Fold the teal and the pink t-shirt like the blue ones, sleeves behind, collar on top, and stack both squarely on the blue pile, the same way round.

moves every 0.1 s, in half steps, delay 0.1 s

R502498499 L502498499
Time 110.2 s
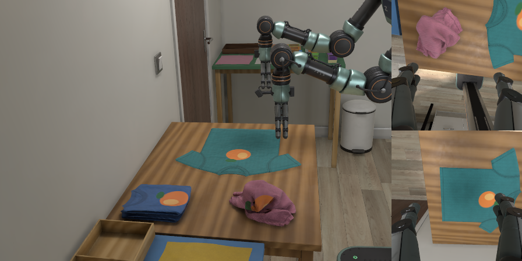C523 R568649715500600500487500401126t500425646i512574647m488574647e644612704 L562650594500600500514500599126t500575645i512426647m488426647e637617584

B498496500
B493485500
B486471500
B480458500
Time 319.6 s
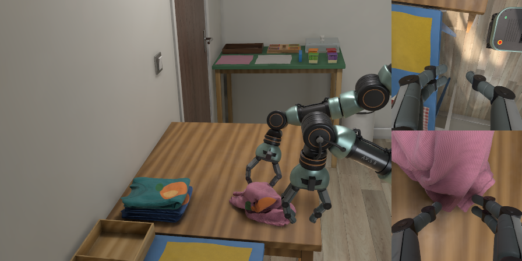C523 R544708596469592474405473518052t500465645i512534646m488534647e634624591 L556664482490599506599511487032t500525646i512476647m488476646e634637469

R502514488
R502506492
R504502495
hold
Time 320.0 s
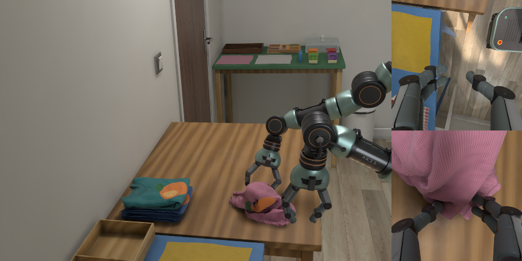C523 R544711594469592474405473518051t500466645i512534646m488534647e631622591 L556664482490599506599511487032t500525646i512476647m488476646e634637469

hold
R505502497t500502501i500497500m500496500
Rt500504501i500495500m500495500
R507502496m500495500
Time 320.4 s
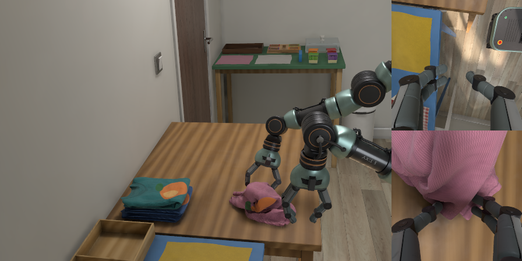C523 R544711594469592474405473518047t500468645i512532646m488532647e631622590 L556664482490599506599511487032t500525646i512476647m488476646e634637469

R509500498t500504500i500495500m500495500
R509500498t500505500i500495500m500494500
Rt500505500i500495500m500495500
R507500498i500495500m500495500
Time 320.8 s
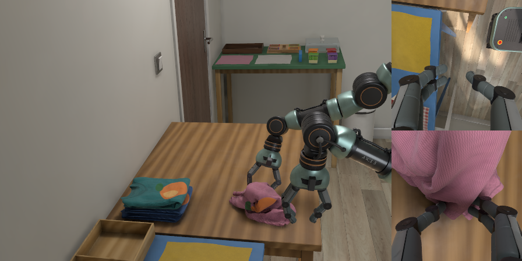C523 R545711593469592474405473518035t500474645i512526646m488526647e633624590 L556664482490599506599511487032t500525646i512476647m488476646e634637469

R507498498t500504500i500495500m500495500
Rt500504500i500495500m500494500
R506498500t500504500i500495500m500495500
Rt500504500i500495500m500494500
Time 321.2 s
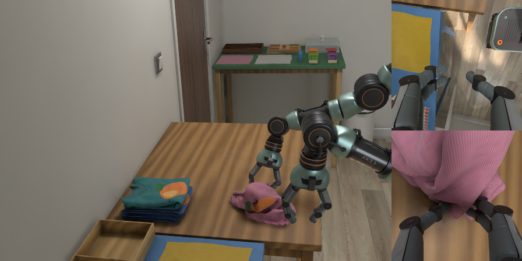C523 R545711593469592474405473518024t500479645i512521646m488520647e634625590 L556664482490599506599511487032t500525646i512476647m488476646e634637469

R507496498t500504500i500495500m500494500
Rt500504501i500495500m500494500
R507498498t500504501i500495500m500494500
R505496497t500504500i500495500m500494500
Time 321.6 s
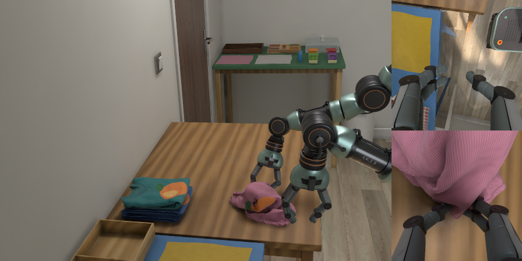C523 R546711593469592474405473518014t500483646i512515647m488513647e635626590 L556664482490599506599511487032t500525646i512476647m488476646e634637469

Rt500506500i500495500m500494500
R505498497t500506500i500495500m500494500
R507498498t500505500i500495500m500494500
Rt500506500i500495500m500493500
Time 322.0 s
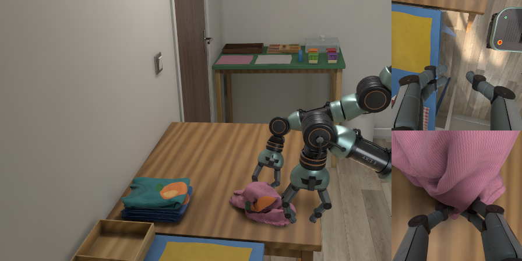C523 R547711593469592474405473518003t500489646i512510647m488508648e636627590 L556664482490599506599511487032t500525646i512476647m488476646e634637469

R506496500t500506499i500494500m500493499
Rt500505499i500493499
Rt500502498i500492499m500494498
Ri500491498m500495498
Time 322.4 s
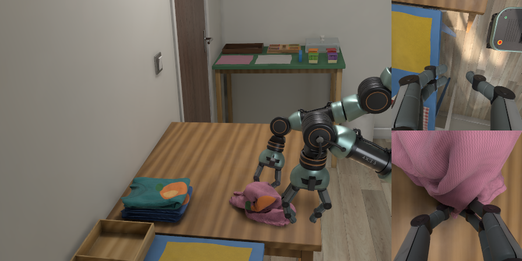C523 R547711593469592474405473518002t500488647i512508648m488506648e637628590 L556664482490599506599511487032t500525646i512476647m488476646e634637469

Rt500510496i500493497m500492496
Rt500520492i500488494m500486493
Rt500528486i500483490m500480489
Rt500528485i500480489m500479489
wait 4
R503496497
hold
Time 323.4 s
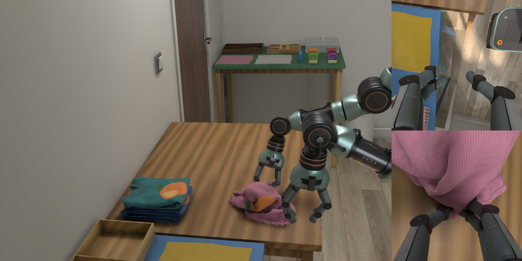C523 R547711593469592474405473518000t500489647i512507648m488505648e637628590 L556664482490599506599511487032t500525646i512476647m488476646e634637469

hold
hold
R503490503
R505484510
R509478519
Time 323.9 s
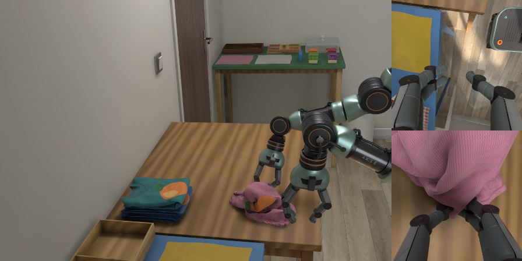C523 R547710594469592474405473518000t500489647i512507648m488505648e638629590 L556664482490599506599511487032t500525646i512476647m488476646e634637469

R511472524
R512470531
R511470533
R514476538
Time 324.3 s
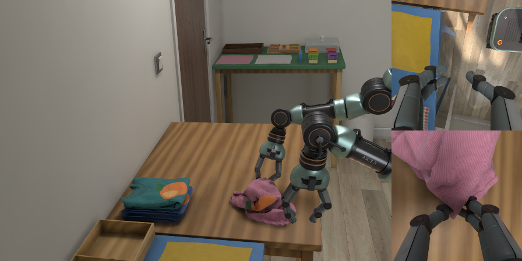C523 R549704600469592474405473518000t500489647i512507648m488505648e641630594 L556664482490599506599511487032t500525646i512476647m488476646e634637469

R514482542
R514486542
R514488542
R514490542
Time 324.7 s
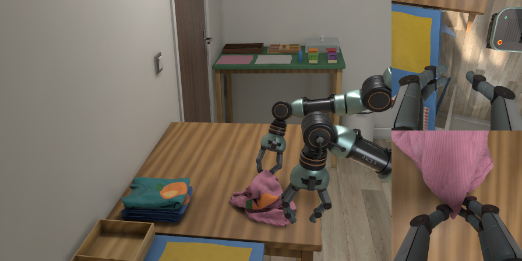C523 R551702609469592474405473518000t500489647i512507648m488505648e643629599 L556664483490599506599511487032t500525646i512476647m488476646e634637469

R514490544
R514490544
R516492543
R516494543
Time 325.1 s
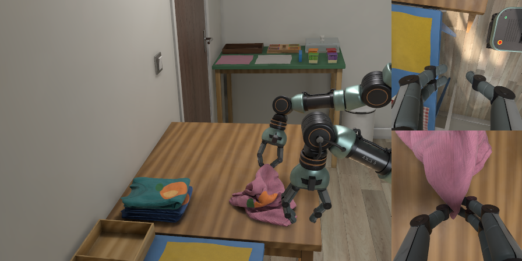C523 R554701618469592474405473518000t500489647i512507648m488505648e644627605 L556664483490599506599511487032t500525646i512476647m488476646e634637469

R516494543
R515494540
R512496535
R510496530
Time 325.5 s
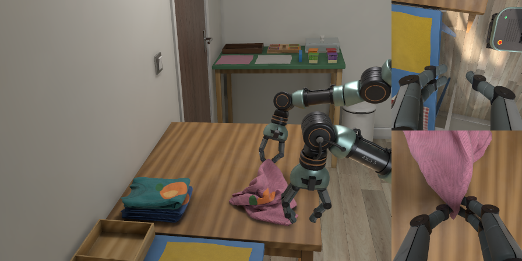C523 R556700627469592474405473518000t500489647i512507648m488505648e644625609 L556664483490599506599511487032t500525646i512476647m488476646e634637469

R509496519
R507496511
hold
hold
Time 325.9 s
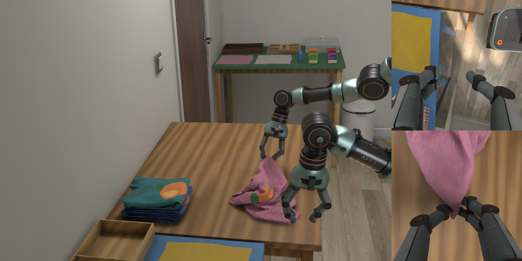C523 R557700630469592474405473518000t500489647i512507648m488505648e644624610 L556664483490599506599511487032t500525646i512476647m488476646e634637469

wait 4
R504498495 B500499500
R504498493 B501498500
R505496491 B501497500
R505496491 B502496500
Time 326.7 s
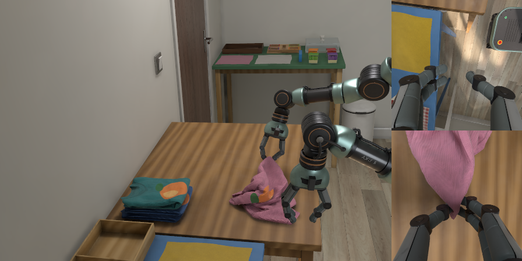C523 R557700630469592474405473518000t500489647i512507648m488505648e644624611 L556664483490599506599511487032t500525646i512476647m488476646e634637470

R503498489 B502495500
R504498487 B503494500
R505498485 B503493500
R507496483 B503492500
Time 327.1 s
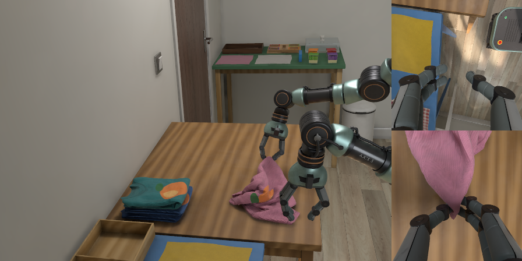C523 R557700630469592474405473518000t500489647i512507648m488505648e645626612 L555664486490599506599511487032t500525646i512476647m488476646e634637472

R508496481 B503492500
R508498480 B503491500
R507498477 B504490500
R506496475 B504489500
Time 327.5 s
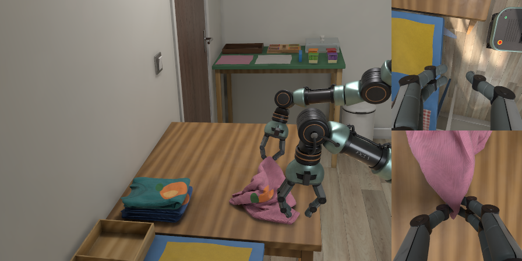C523 R557700630469592474405473518000t500489647i512507648m488505648e648629615 L554664490490599506599511487032t500525646i512476647m488476646e633637476

R508498475 B505489500
R508498473 B505488500
R511496472 B505487500
R509498471 B505486500
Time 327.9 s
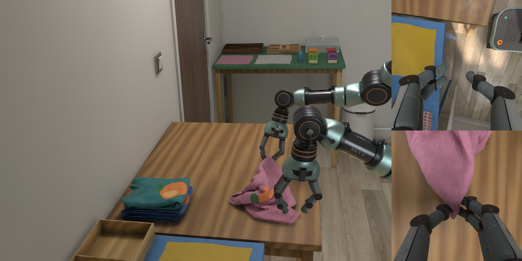C523 R557700630469592474405473518000t500489647i512507648m488505648e650632618 L553664495490599506599511487032t500525646i512476647m488476646e631637481

R509498469 B506486500
R510498467 B506485500
R510498467 B506485500
R510498467 B506485500
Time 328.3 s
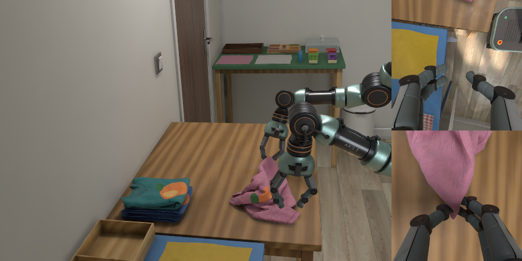C523 R557700630469592474405473518000t500489647i512507648m488505648e651635621 L551664501490599506599511487032t500525646i512476647m488476646e630637488

R510496467 B506485500
R510498466 B506484500
R510496466 B507483500
R511498464 B507483500
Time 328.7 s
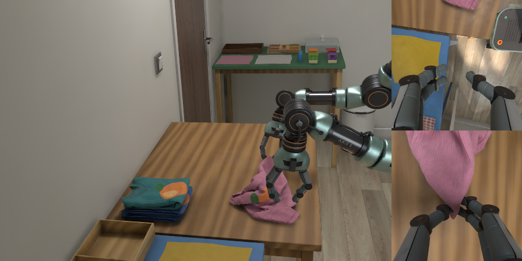C523 R558700630469592474405473518000t500489647i512507648m488505648e653638625 L550664508490599506599511487032t500525646i512476647m488476646e628637495

R509498463 B507483500
R510500466 B506484500
R510496466 B507484500
R512496462 B507483500
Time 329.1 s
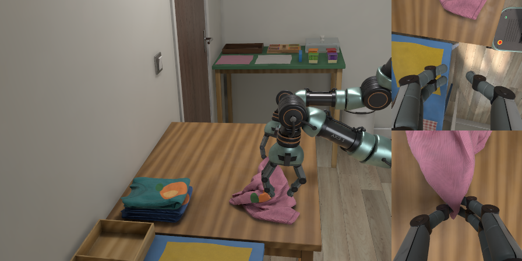C523 R557700630469592474405473518000t500489647i512507648m488505648e654640628 L548664515490599506599511487032t500525646i512476647m488476646e626637502

R511498464 B507483500
R508498465 B506483500
R510498467 B506484500
R511496464 B507484500
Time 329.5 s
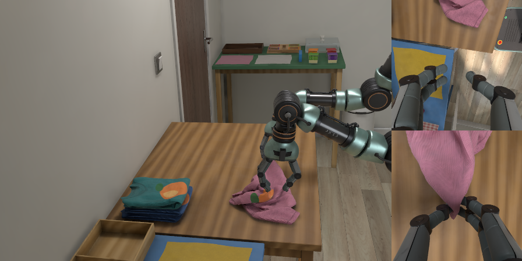C523 R557700630469592474405473518000t500489647i512507648m488505648e654642630 L546664522490599506599511487032t500525646i512476647m488476646e625637507

R511498464 B507484500
R510500466 B507484500
R507498469 B506485500
R509496469 B506485500
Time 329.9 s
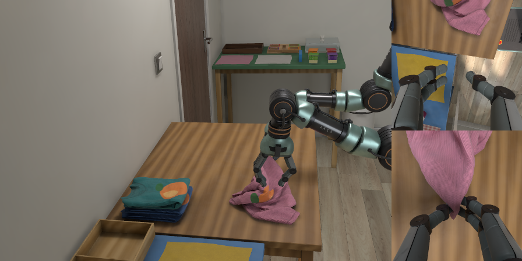C523 R557700630469592474405473518000t500489647i512507648m488505648e654644632 L544664528490599506599511487032t500525646i512476647m488476646e623637514

R509498469 B505485500
R511498470 B505486500
R509498471 B505487500
R508498475 B505488500
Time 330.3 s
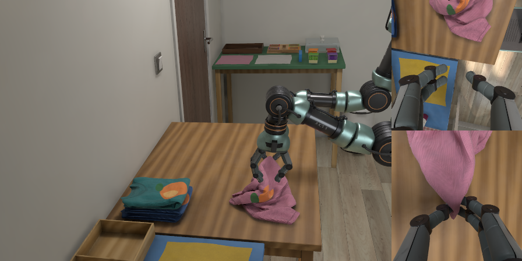C523 R558700630469592474405473518000t500489647i512507648m488505648e655645634 L543664535490599506599511487032t500525646i512476647m488476646e621637522

R508498473 B505488500
R508498475 B505488500
R507498477 B505489500
R506498479 B504490500
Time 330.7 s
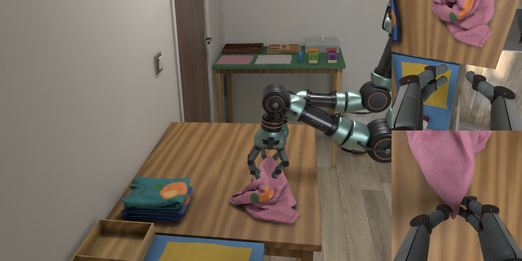C523 R558700630469592474405473518000t500489647i512507648m488505648e655646634 L541664540490599506599511487032t500525646i512476647m488476646e620637527

R508498481 B503491500
R508498481 B503492500
R507498483 B503493500
R504496487 B503494500
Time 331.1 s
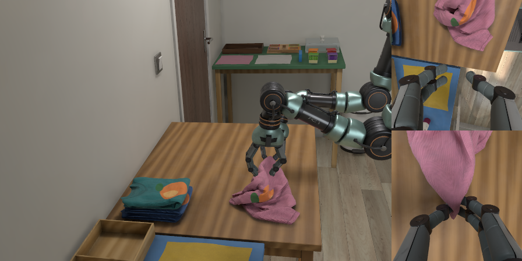C523 R558700630469592474405473518000t500489647i512507648m488505648e655646635 L541664544490599506599511487032t500525646i512476647m488476646e619637531

R502496488 B502494500
R503498490 B502495500
R505498491 B502496500
R504498493 B501497500
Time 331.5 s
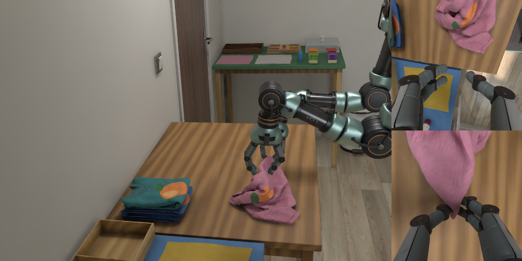C523 R558700631469592474405473518000t500489647i512507648m488505648e655646635 L540664546490599506599511487032t500525646i512476647m488476646e618637533

hold
B500499500
hold
R502498499
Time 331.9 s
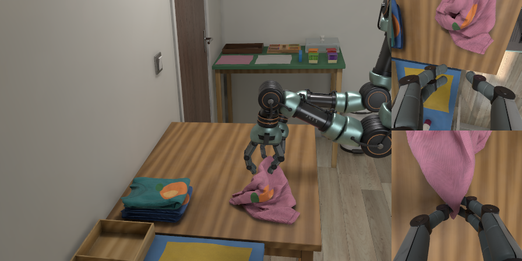C523 R558700631469592474405473518000t500489647i512507648m488505648e655646635 L540664547490599506599511487032t500525646i512476647m488476646e618637533

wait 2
L504500499
L508508500500502500500
L513518504501506498500
L517530505502508499500
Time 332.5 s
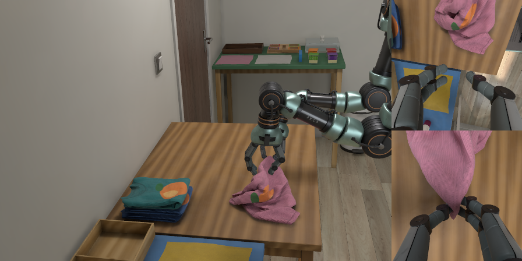C523 R558700630469592474405473518000t500489647i512507648m488505648e655646635 L541666547491599506598510485032t500525646i512476647m488476646e620638534

L521538506503510497500
L527546506503510497500
L529550507503512497500
L531554507503512497500
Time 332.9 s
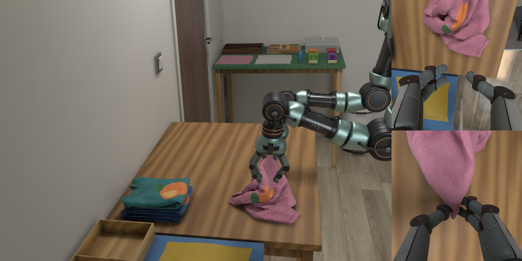C523 R558700630469592474405473518000t500489647i512507648m488505648e655646635 L546676549493599509597508478032t500525646i512476647m488476646e625641533

L531554507503514497500
L531552509503514497500
L529552509503512497500
L529554509501512496500
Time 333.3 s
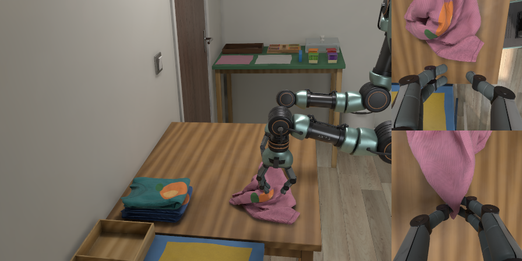C523 R558700630469592474405473518000t500489647i512507648m488505648e655646635 L552687551497599511595506469032t500525646i512476647m488476646e631643533

L529550507503514497500
L529548507503512497500
L524542505502510499500
L521536506501508498500
